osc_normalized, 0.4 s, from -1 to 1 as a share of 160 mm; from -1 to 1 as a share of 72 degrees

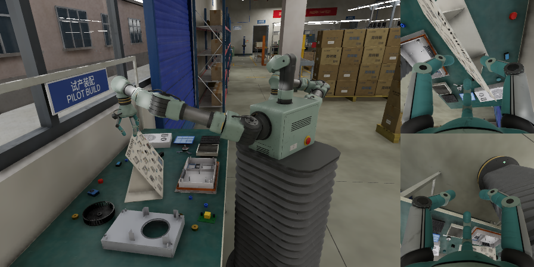R 323 -343 1048, 0 0 -100, -63 78 0, 52, tips 0 -34 147, 30 17 147, -30 17 147. L 552 511 1103, -3 -6 -100, 50 86 -7, 58, tips 0 37 147, 32 -18 147, -32 -18 147. Base. Camera -606 940 1545, 75 -56 -36, -61 -79 -3

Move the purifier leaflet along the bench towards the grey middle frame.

[0.000, 0.000, 0.000, 0.000, 0.000, 0.000, 0.26, 0.000, 0.000, 0.000, 0.000, 0.000, 0.000, 0.000, 0.000, 0.000, 0.003, -0.040, -0.199, 0.000, 0.001, 0.007, 0.42, 0.000, -0.060, -0.012, -0.066, 0.033, -0.017, 0.069, 0.044, -0.017, 0.000, 0.000, 0.000]
